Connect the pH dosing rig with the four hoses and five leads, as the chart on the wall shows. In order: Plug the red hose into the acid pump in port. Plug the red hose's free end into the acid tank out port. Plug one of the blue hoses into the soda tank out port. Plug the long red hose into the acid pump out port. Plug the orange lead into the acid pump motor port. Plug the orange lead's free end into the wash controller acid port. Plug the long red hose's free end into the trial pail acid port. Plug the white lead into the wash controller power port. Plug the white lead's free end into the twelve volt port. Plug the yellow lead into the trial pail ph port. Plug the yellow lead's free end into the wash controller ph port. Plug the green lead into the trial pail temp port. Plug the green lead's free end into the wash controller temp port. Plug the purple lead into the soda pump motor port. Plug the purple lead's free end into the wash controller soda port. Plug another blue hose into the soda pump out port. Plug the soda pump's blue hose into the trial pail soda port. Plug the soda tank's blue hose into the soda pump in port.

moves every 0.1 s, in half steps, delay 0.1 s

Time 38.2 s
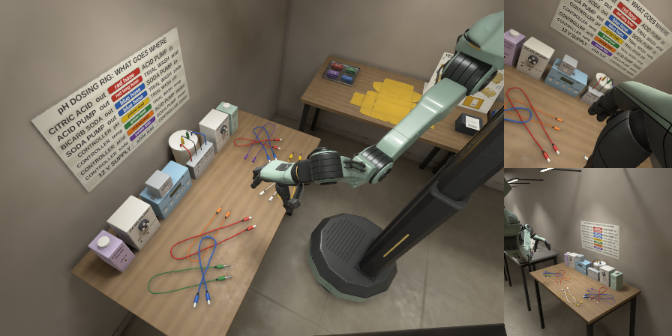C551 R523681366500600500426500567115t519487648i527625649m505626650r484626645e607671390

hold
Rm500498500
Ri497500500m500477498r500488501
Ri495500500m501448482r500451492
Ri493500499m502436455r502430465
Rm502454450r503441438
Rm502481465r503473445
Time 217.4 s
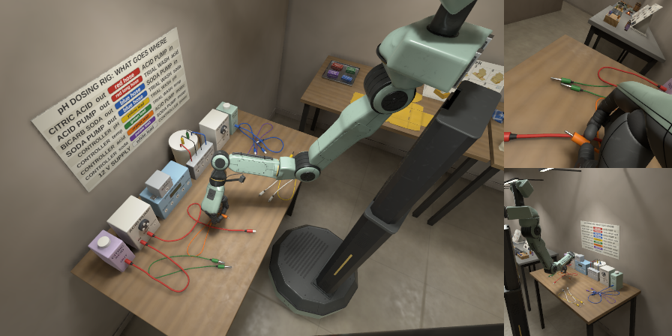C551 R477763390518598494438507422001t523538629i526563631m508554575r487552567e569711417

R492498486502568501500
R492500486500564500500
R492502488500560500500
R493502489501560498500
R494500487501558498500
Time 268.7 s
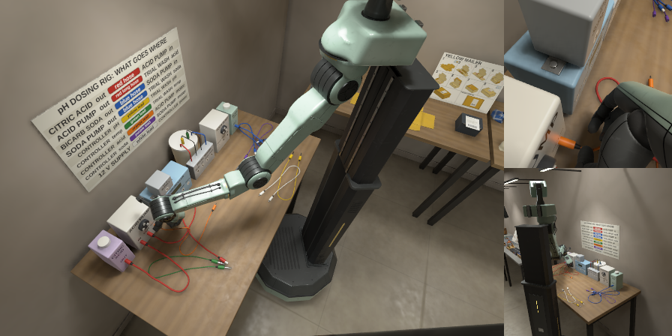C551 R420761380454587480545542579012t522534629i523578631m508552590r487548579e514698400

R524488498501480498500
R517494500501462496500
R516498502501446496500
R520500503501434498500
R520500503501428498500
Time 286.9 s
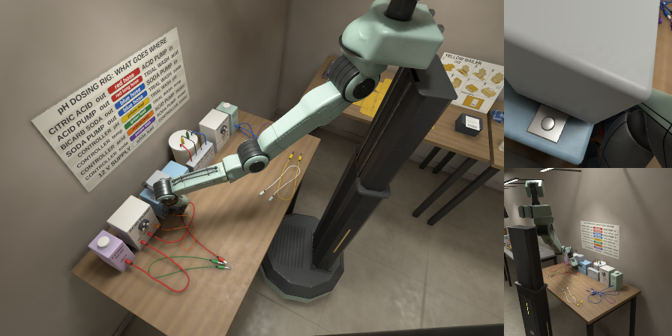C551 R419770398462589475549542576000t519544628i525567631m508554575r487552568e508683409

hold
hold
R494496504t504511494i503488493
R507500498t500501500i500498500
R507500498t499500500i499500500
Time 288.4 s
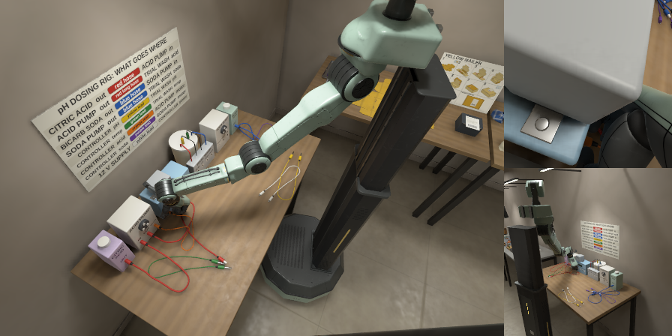C551 R420770398461589475549543576012t522534629i523579631m508552587r487550576e511686409

Rm500500502
Rr500500502
R502498501
R508488501
R519476501
R534468500
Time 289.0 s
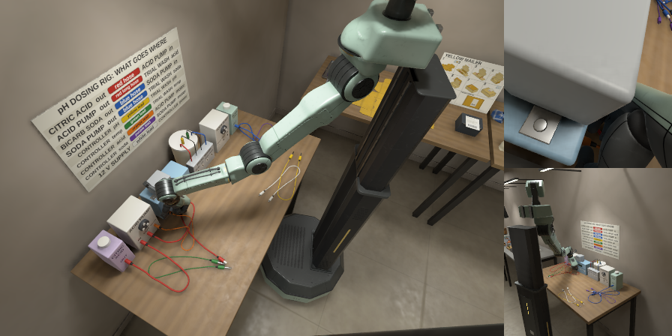C551 R421769398461589475549543576011t522535629i523578631m508552589r487548580e512687409

R546462498
R544466495
R536474494501496498500
R528488489503484497500
R523496483505472498500
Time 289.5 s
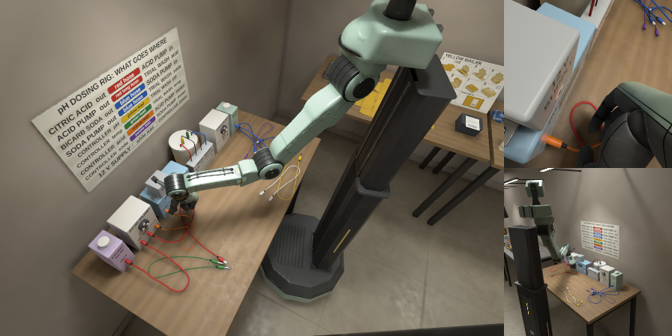C551 R431760397462589475548542577011t522535629i523578631m508552589r487548580e524697411

R527504478508454496500
R533506470510438495500
R537506465512426496500
R539506463511422498500
R540506462513422500500
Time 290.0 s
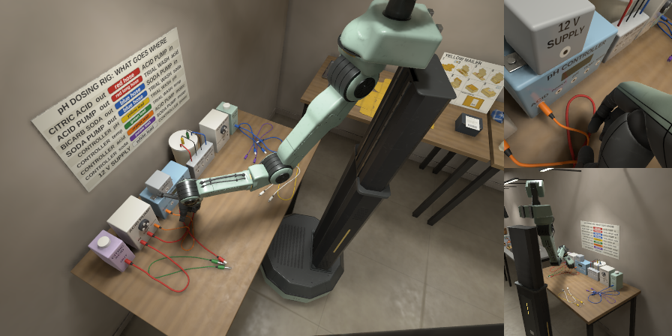C551 R442760389482593468500533594011t522535629i523578631m508552589r487548580e537705411

R538506461514420503500
R538504461513420505500
R538504461511420506500
R538504461510422508500
R538504461509420510500
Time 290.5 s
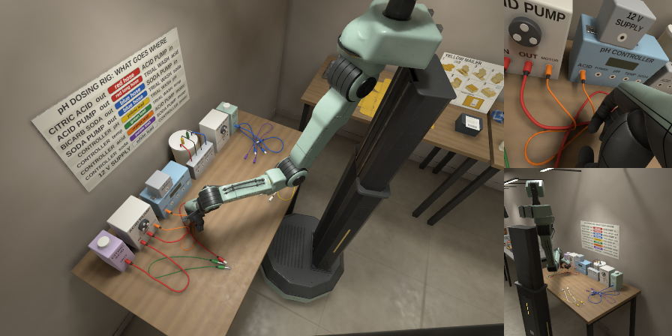C551 R453762378502597474432520570011t522535629i523578631m508552589r487548580e553712415

R538504461507420511500
R537506458504422512500
R536510460502424511500
R536512462502426511500
R532512465500432513500
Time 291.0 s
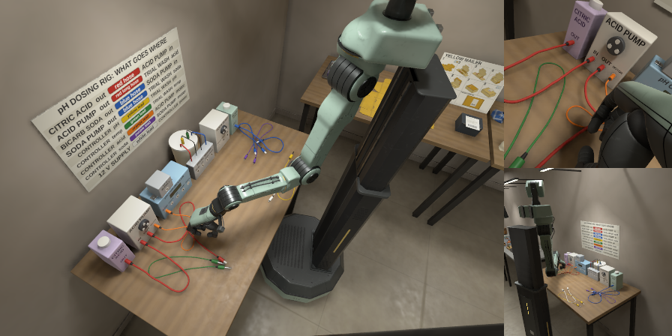C551 R463763368508598484401509512011t522535629i523578631m508552589r487548580e564715420

R530514466496436511500
R526516469495440509500
R522516474495450507500
R516516480496464505500
R509520488497480503500
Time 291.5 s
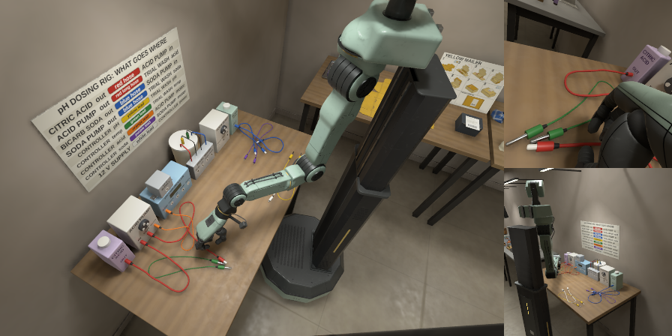C551 R471767360506599488411499454011t522535629i523578631m508552589r487548580e569716423

R503518497497492501500
R502510501
hold
hold
R504502495498488499500
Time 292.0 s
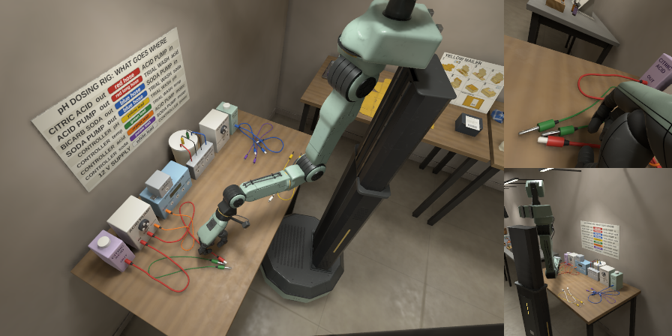C551 R472771358505599487416497446011t522535629i523578631m508552589r487548580e569716424

R511504487494474498500
R516504480491462495500
R519506477489454494500
R516508480489460494500
R512508485493472495500
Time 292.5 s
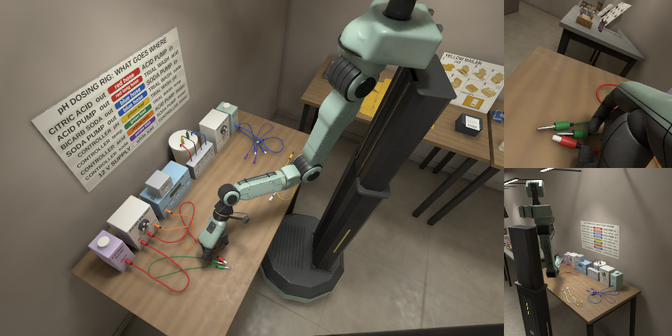C551 R477772354513598483436495423011t522535629i523578631m508552589r487548580e563715422

R507514492497484497500
R503522499
R500530500
R499530502
R503518503
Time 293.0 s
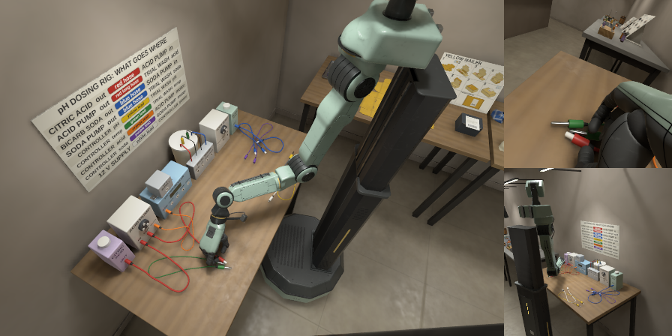C551 R478778352517597483445495417011t522535629i523578630m508552589r487548580e560714421

R505508508
R511506515
R515506518i499502502
R516506519
R516506519
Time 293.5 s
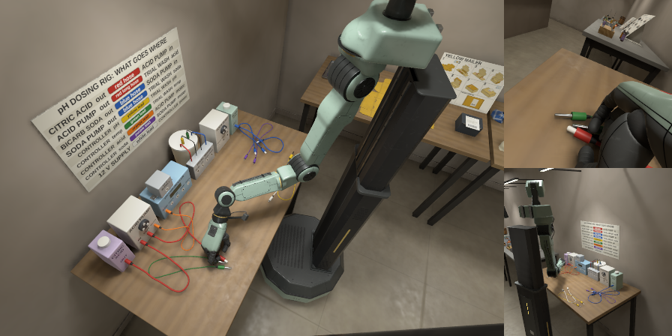C551 R480779355517597482444494417011t522535629i523578630m508552589r487548580e563715423

R516510521i500501501
R514514520
R508514512
hold
Ri500499500
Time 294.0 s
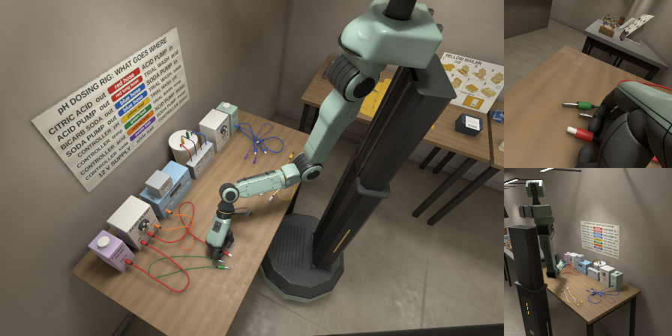C551 R483781360517597482444494417012t522535629i523579631m508552589r487548580e566716425

R500502500i500499499
hold
hold
hold
R501502498500480500500i500498500
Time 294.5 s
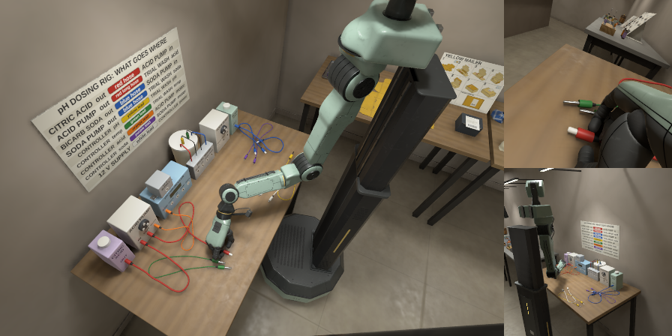C551 R483781360517597483444495417011t522535628i523578631m508552589r487548580e566716425

R499504497500464500500t500504501i501495500
R496504499498474499500
Ri500495500
Rt499502500i500495500
Ri501495500
